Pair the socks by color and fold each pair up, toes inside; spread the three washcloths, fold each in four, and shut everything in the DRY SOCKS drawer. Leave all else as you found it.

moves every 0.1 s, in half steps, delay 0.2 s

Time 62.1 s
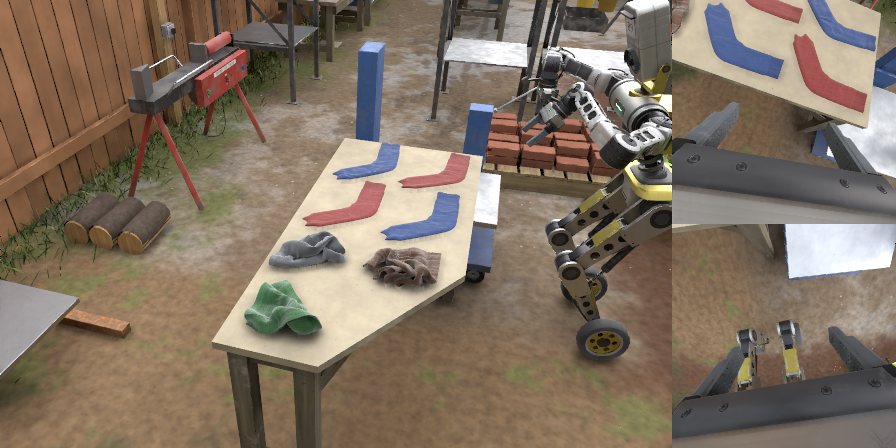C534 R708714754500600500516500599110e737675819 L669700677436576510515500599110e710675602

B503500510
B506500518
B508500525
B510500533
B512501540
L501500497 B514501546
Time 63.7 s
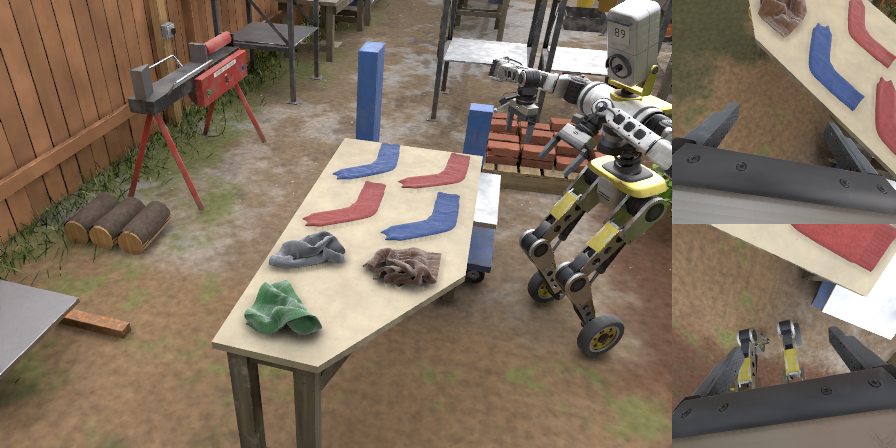C534 R672714708500600500466500594110e666674778 L675700621439576478466500594110e747675576

B526502585
B526502585
B525502584
B524502582
B524502579
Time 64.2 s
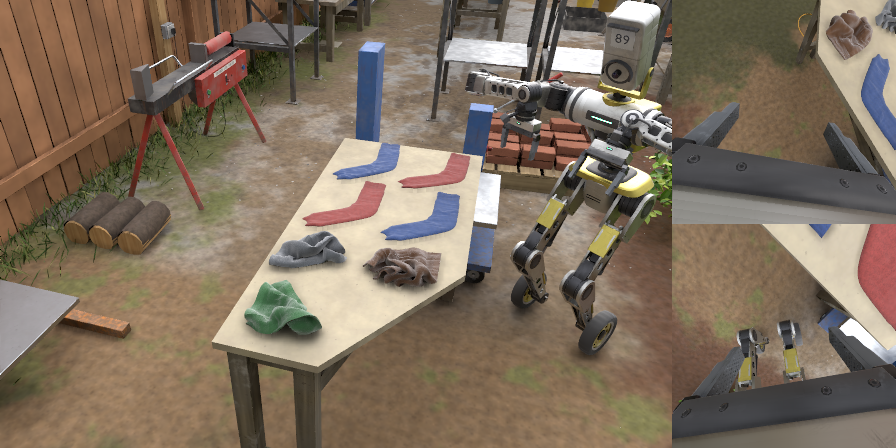C534 R663714672500600500438500579110e635674737 L692700591449576460438500579110e776675570

B524501576
B522501573
B521501570
R501500502 B520501565
B518501560
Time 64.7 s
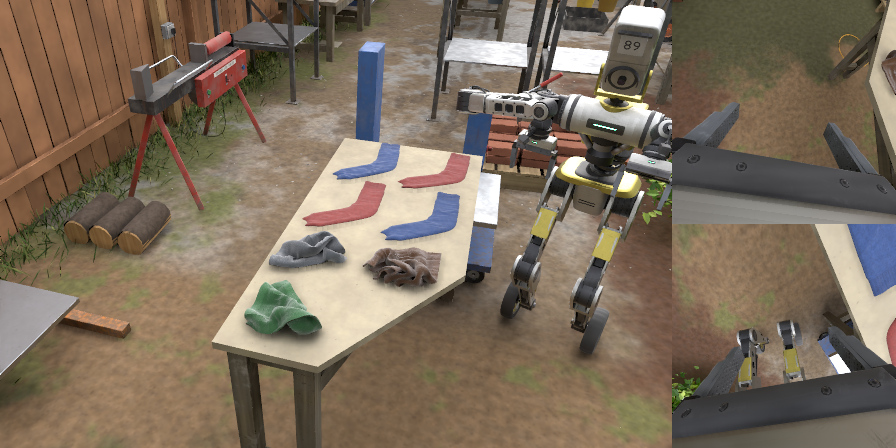C534 R664714638500600500418500558110e619674692 L717700568463576447418500557110e802675573

L498500501 B516501554
B514501548
B513501541
B511500534
B508500527
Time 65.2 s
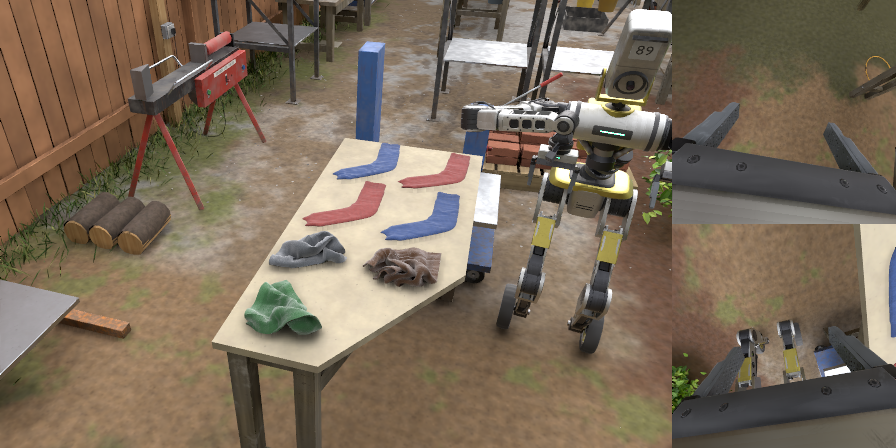C534 R672714613500600500408500538110e616675656 L738700557475576440408500538110e821675580

R498500501 L497498499 B506500521
B504500513
R498500501 L497500499 B502500506
B503500501
B509500499
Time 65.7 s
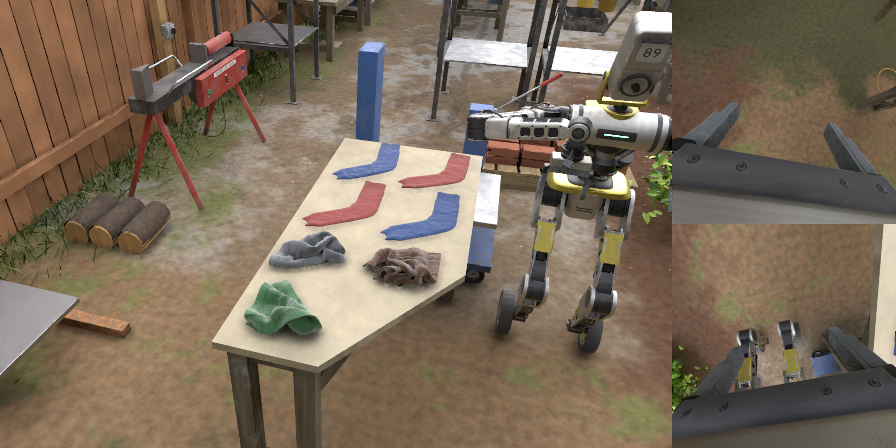C534 R677714603500600500404500529110e617675641 L748700553481576438404500529110e828675584

B516500499
B524500500
B531500500
B537500500
B543500500
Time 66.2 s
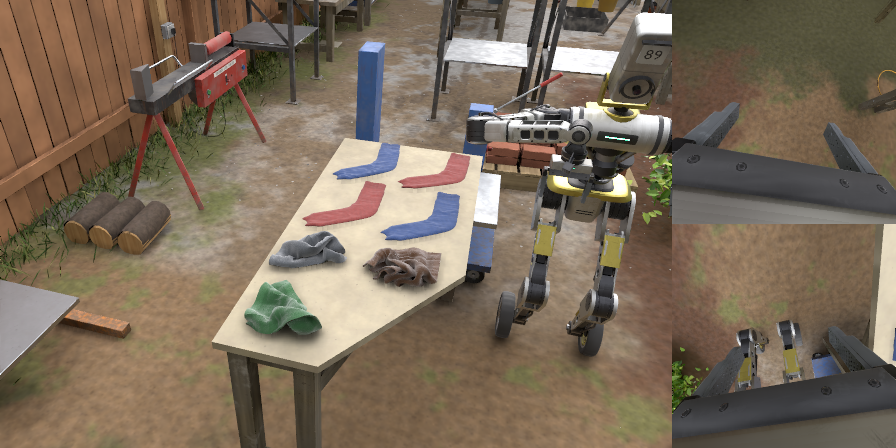C534 R675714598500600500404500529110e616675635 L746700547481576438404500529110e826675577

R500500500 B549500500
B554500500
B559500500
B563500500
B566500500
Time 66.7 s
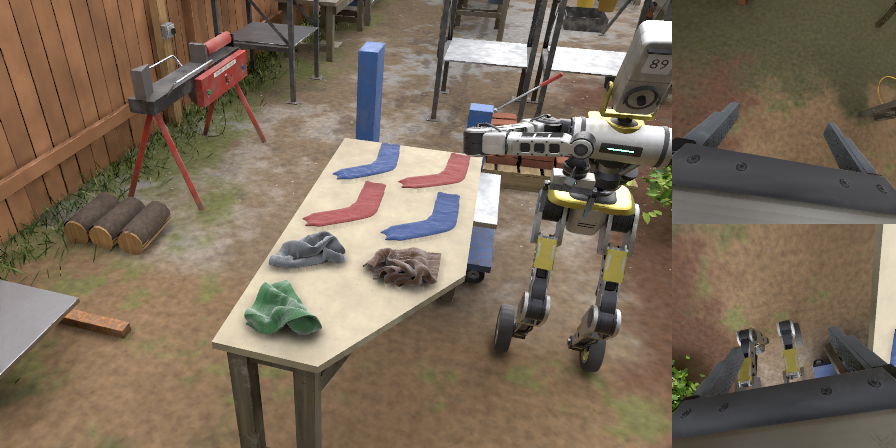C534 R668714575500600500404500529110e608675612 L739700524481576438404500529110e819675554

B568500499
B571500499
B572500500
B573500500
B573500500
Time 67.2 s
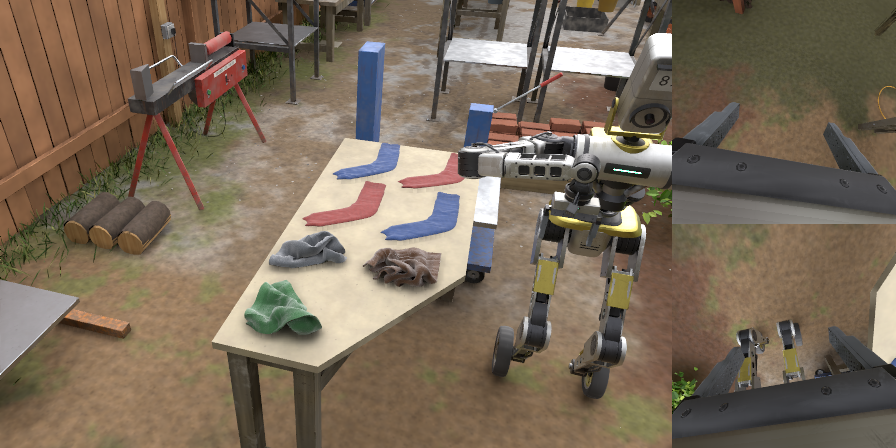C534 R658714541500600500404500530110e598675578 L728700490481576438404500529110e808675520

B572500500
B571500500
B569500499
B566500499
B562500500
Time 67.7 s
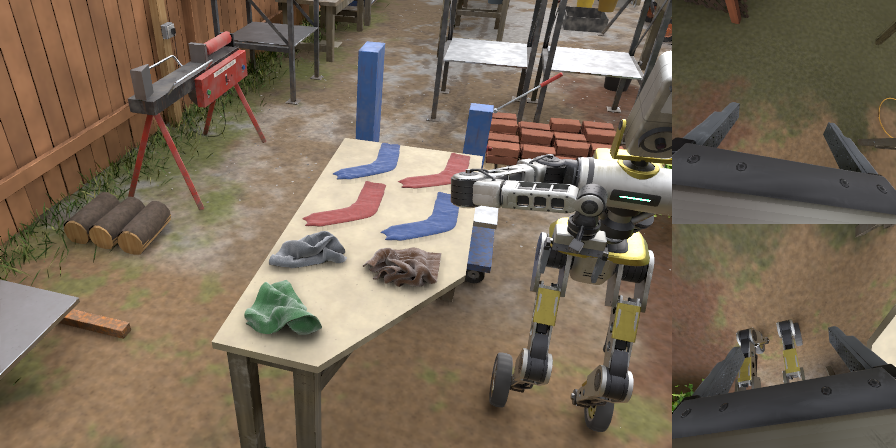C534 R646714503500600500404500530110e586675540 L717700453481576438404500529110e797675483

B558500500
B554500500
B549500500
B543500500
B537500499
